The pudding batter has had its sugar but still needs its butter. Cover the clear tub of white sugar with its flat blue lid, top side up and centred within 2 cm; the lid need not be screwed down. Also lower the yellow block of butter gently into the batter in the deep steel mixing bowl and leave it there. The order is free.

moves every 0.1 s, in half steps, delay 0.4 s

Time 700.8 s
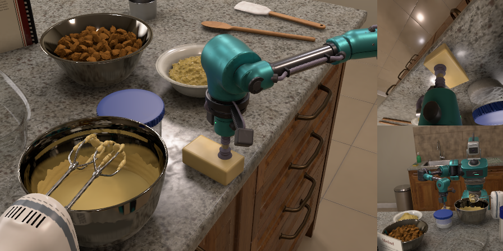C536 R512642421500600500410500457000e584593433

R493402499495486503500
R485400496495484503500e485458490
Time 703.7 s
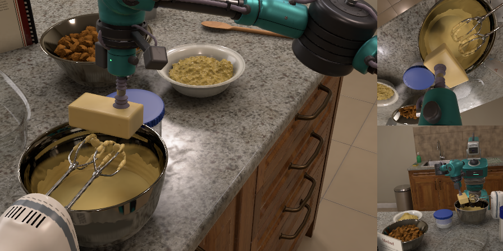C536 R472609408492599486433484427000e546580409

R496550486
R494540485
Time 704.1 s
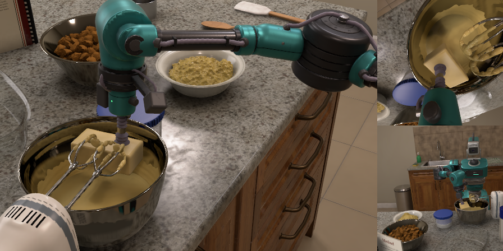C536 R471624406491599485434483427000e547588412

R499520492
R498518493
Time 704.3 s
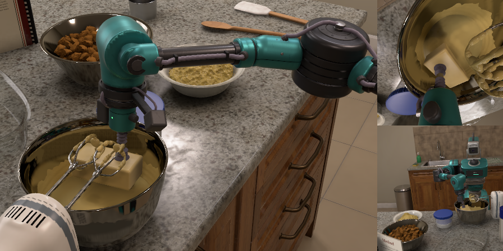C536 R470630404491599485434483427000e547591412

R498520493500500500530
R498512496
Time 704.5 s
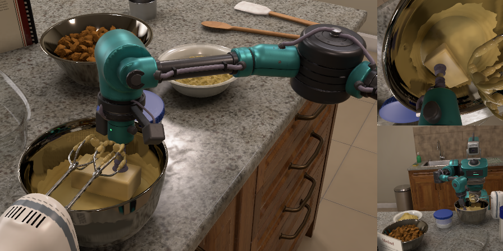C536 R470634403491599485434484426000e547593412

hold
hold
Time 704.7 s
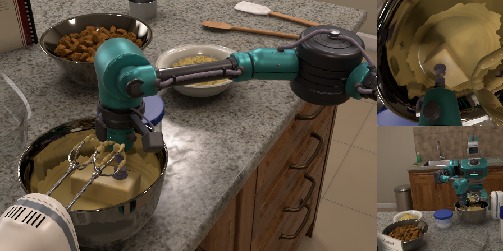C536 R470637402491599486434484426000e546593412

hold
hold
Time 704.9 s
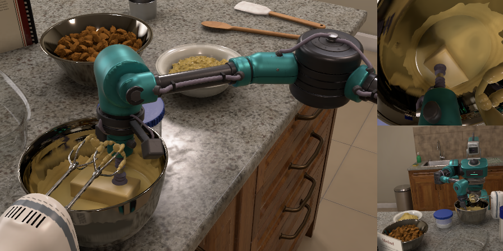C536 R469639401492599485434483427000e546595411

hold
hold
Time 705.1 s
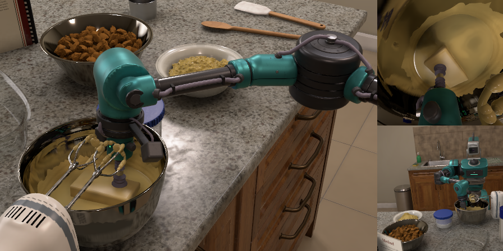C536 R469639401492599486434484427040e546595411

R502484507
R504466514
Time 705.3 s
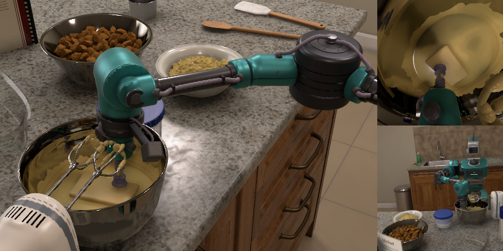C536 R469639401491599486434484426040e546595411

R506448518
R508434522
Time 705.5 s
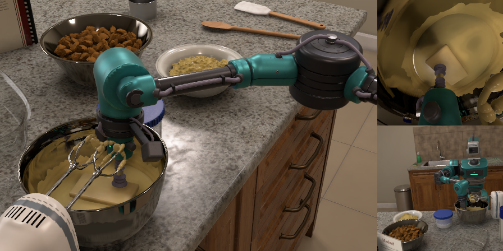C536 R469639401491599486434484426040e546595411

R508420522
R507414516e502452491
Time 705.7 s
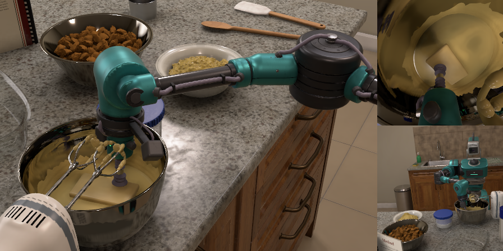C536 R469638402492599486434484426040e546594412

R505410512498502499500
R507406511
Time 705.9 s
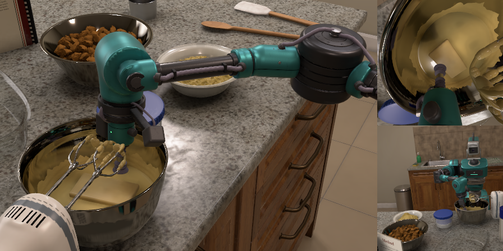C536 R470634403491599486434484426040e547592412

R506410508501502498500
R506418508501502498500
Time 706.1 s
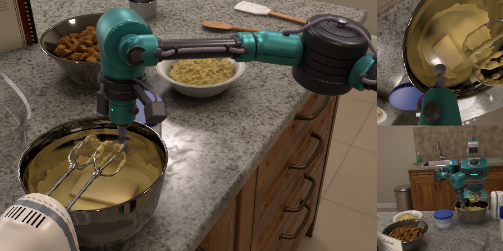C536 R471623406491599486434483427040e547588412

R506438505
R505460504
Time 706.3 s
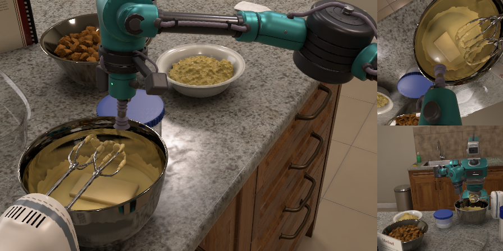C536 R472613408491599485434483427040e547582410

R502480501
hold
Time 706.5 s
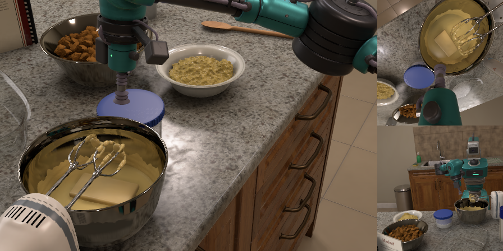C536 R472603409492599485433484428040e546577407

hold
hold
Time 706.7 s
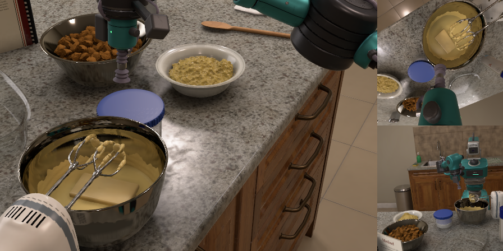C536 R473597409492599485433484428040e545574404

hold
hold
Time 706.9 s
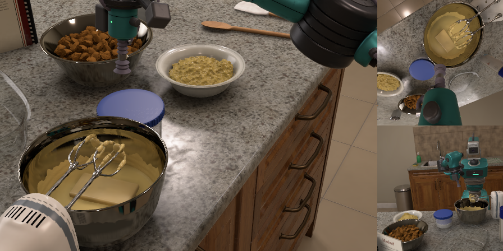C536 R473593410492599485433484428040e545572403

hold
hold
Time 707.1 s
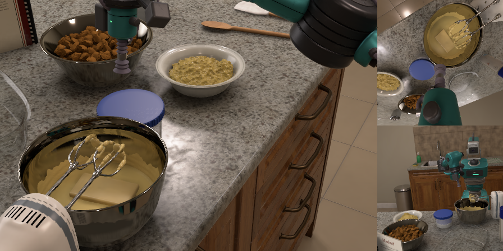C536 R473593409492599485433484428040e545572403

hold
hold
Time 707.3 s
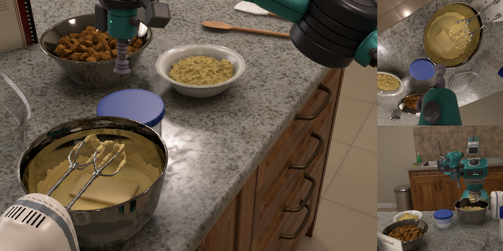C536 R473593409492599485433484428040e545572403

hold
hold
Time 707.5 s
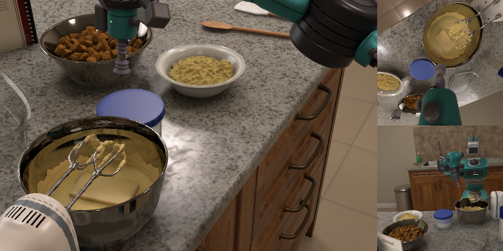C536 R473593409492599485433484428040e545572403

hold
hold
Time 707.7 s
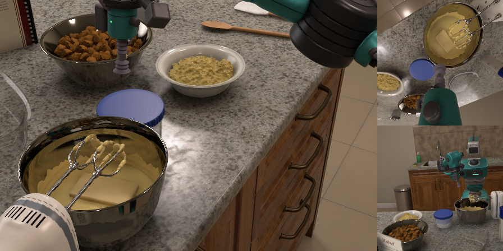C536 R473593409492599485433484428040e545572403

done
